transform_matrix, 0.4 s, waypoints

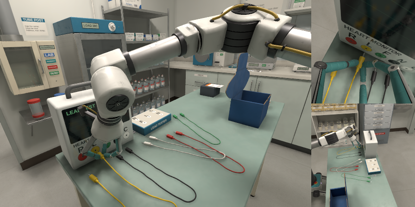R 720 49 45, 50 -6 -86, -11 -99 0, 4, tips 0 -18 197, 4 1 200, -3 2 200. Base. Camera 291 231 387, 65 -67 -36, -73 -68 -4
matrix: 0.859 -0.112 0.499 0.720 -0.097 -0.994 -0.056 0.049 0.503 0.000 -0.865 0.045; gripper: 0.004; thumb: 0.000 -0.018 0.197; index: 0.004 0.001 0.200; middle: -0.003 0.002 0.200
base: 0.000 0.000 0.000

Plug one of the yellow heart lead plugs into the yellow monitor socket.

matrix: 0.856 -0.126 0.502 0.727 -0.112 -0.992 -0.057 0.049 0.505 -0.007 -0.863 0.045; gripper: 0.029; thumb: 0.000 0.000 0.191; index: -0.027 -0.015 0.183; middle: 0.026 -0.015 0.183
